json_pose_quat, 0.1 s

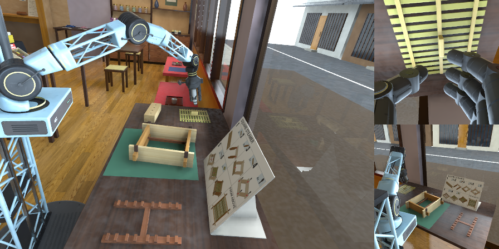R 890 456 131, 23 5 -97, 27 96 12, 27, tips 0 -26 176, 30 24 178, 0 24 178, -30 24 178. Camera 479 -937 663, 23 86 -45, 97 -21 9
{"arm": {"position": [0.890, 0.456, 0.131], "rotation": [0.110, 0.143, 0.983, 0.043], "gripper": 0.027, "thumb": [0.000, -0.026, 0.176], "index": [0.030, 0.024, 0.178], "middle": [0.000, 0.024, 0.178], "ring": [-0.030, 0.024, 0.178]}}

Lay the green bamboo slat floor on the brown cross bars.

{"arm": {"position": [0.898, 0.470, 0.096], "rotation": [0.112, 0.091, 0.988, 0.052], "middle": [0.000, 0.025, 0.178], "ring": [-0.030, 0.025, 0.178]}}
